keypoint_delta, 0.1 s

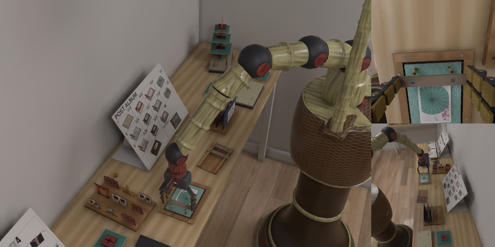R -45 1394 1069, 1 100 0, -91 0 42, 103. Base. Camera 1447, -1 67 74, 100 1 0

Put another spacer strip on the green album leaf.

R498503496487500506511500495 B500500500
